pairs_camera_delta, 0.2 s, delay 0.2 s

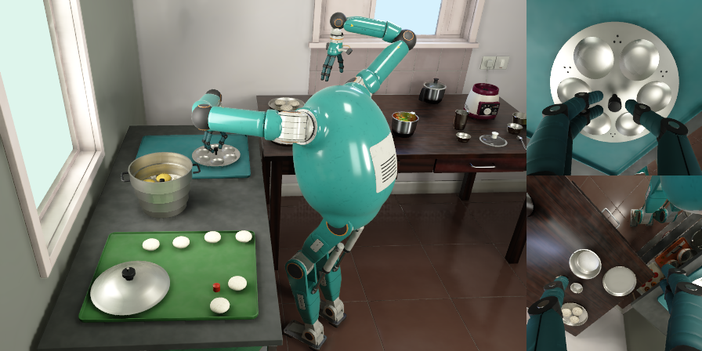R 319 -464 2216, -2 86 51, -61 39 -69, 126, tips 0 -75 146, 12 74 147, -12 74 147. L -213 -126 2172, -1 87 50, 78 -31 55, 30, tips 0 24 145, 12 -23 146, -12 -23 147. Base. Camera 1046, 2 -86 -51

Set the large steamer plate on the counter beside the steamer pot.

R: position x=+0 y=+0 z=+0 | L: position x=+0 y=+3 z=+2 grip=-8 thumb thumb_x=+0 thumb_y=-5 thumb_z=+0 index index_x=+0 index_y=+5 index_z=+0 middle middle_x=+0 middle_y=+5 middle_z=+0 | base forward=+0 left=+0 turn_left=+0.0
